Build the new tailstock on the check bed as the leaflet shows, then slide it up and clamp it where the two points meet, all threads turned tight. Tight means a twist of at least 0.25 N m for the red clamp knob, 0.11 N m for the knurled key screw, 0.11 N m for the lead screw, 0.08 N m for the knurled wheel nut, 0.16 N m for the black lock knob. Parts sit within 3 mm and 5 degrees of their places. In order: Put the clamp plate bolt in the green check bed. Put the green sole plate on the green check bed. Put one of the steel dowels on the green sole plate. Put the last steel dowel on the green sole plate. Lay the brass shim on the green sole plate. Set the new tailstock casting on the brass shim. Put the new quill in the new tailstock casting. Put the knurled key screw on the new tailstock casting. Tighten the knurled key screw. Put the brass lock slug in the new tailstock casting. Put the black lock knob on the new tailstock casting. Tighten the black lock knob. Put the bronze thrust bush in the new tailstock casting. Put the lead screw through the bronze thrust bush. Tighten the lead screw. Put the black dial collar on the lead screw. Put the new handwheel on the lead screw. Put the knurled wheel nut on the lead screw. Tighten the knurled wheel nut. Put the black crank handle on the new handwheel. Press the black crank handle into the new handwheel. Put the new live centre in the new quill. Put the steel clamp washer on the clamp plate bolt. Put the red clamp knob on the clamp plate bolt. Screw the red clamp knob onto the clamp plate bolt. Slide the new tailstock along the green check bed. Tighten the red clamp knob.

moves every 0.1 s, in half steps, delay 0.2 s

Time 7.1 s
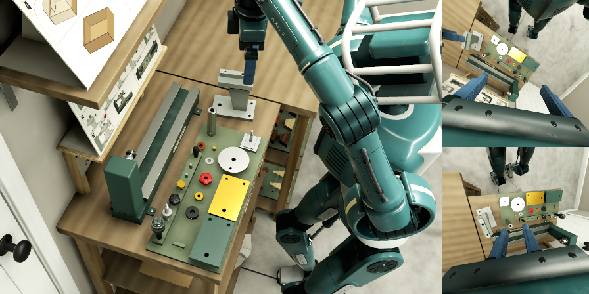C553 R530736510493594468480467408030e599689565 L520692455500600501503501400110e560666398

R468470442437546491500e505538522
R463460446433550486500e504542523
R456452452426552481500e502548523
R451444463421552474500e499550522
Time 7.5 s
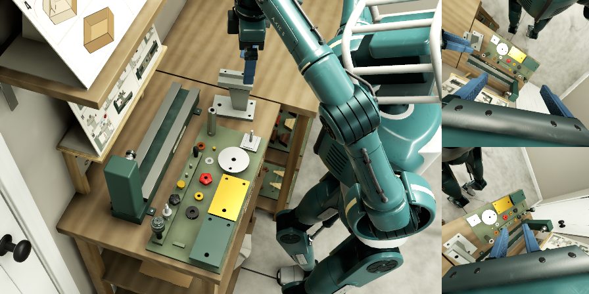C553 R523731498480572434452434442030e600695569 L520692455500600501503501400110e560666398

R445440479417554467500
R438440493416554459500
R432448509413552451500
R428462526409550444500
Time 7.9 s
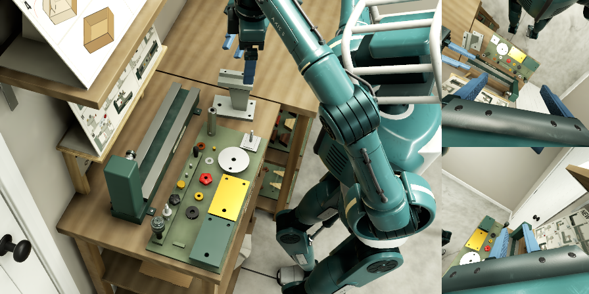C553 R512718491459531414425434512030e600706574 L520692455500600501503501400110e560666398

R425478538407548439500
R425500547409546433500
R429528547412544430500
R435554545414542425500
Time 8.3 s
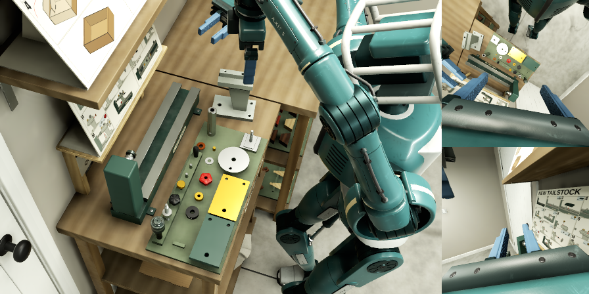C553 R496712497433497425425500567030e597717577 L520692455500600501503501400110e560666398

R445580538417540421500
R458602528423540421500
R476618515429540420500
R495632502436538417500
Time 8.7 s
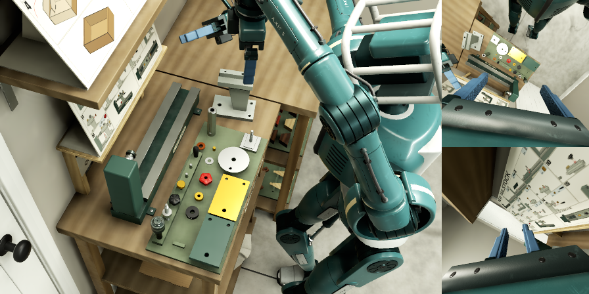C553 R483726506412503452472577557030e591728579 L520692455500600501503501400110e560666398

R516638491445536417500e461536496
R535636480455534419500e460526494
R552628474465532421500e458522490
R567618472475530424500e461528491
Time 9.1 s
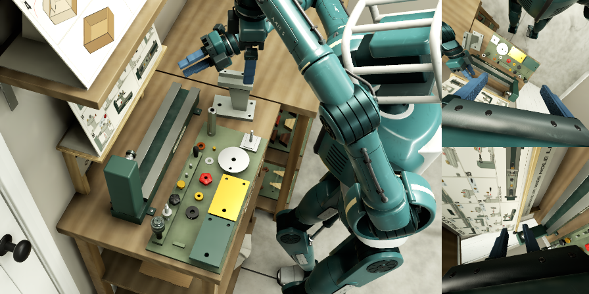C553 R483756506415541468539591514030e583737578 L520692455500600501503501400110e560666398

R578606474483528429500e459522486
R589594478492526433500e460516485
R589576484499524439500e463514486
R589562489506520445500e463514486
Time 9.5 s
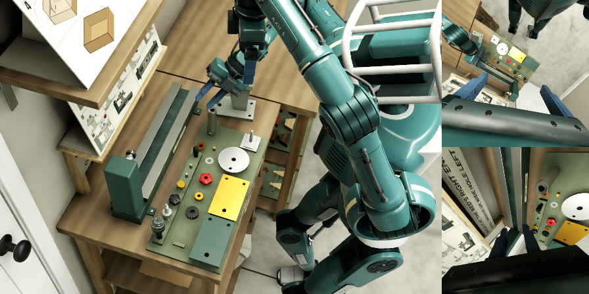C553 R499781499442577474582556485030e574742576 L520692455500600500503500400110e560666398

R585548495510516449500e465512485
R577536501512514458500e473508488
R568526505513512466500e475504487
R558518507513510470500
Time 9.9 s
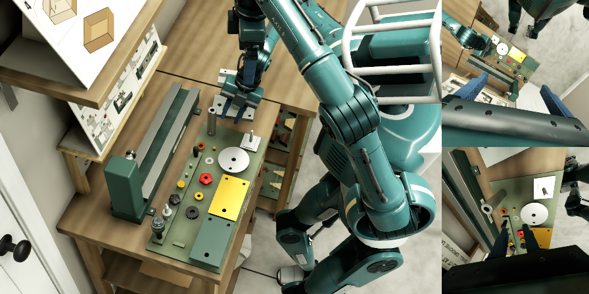C553 R519793497475596485594521473030e567745573 L520692455500600500503500400110e560666398

R547512507513508475500
R538508507512504482500
R527504506510502487500
R515502504505502491500
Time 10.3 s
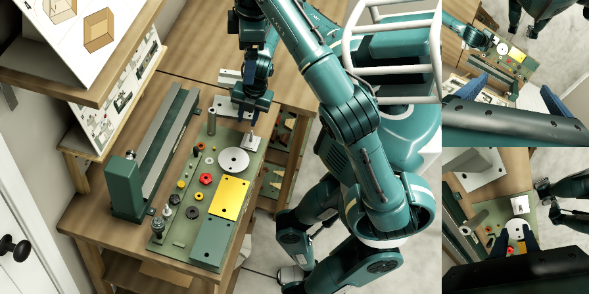C553 R531797499495600496595504468030e562747571 L520692455500600501503501400110e560666398

hold
hold
R502524505
R504548509
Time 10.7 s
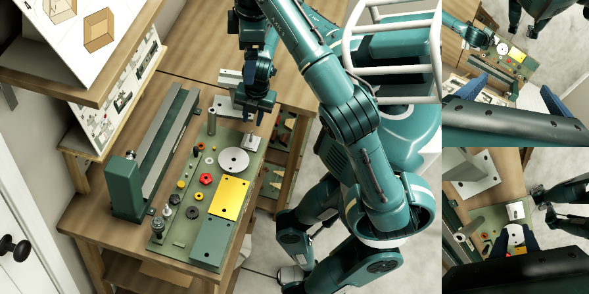C553 R534798499500600499594500467030e561747570 L520692455500600501503501400110e560666398

R505556511
R502552510501500502500
R501532506
R501510502
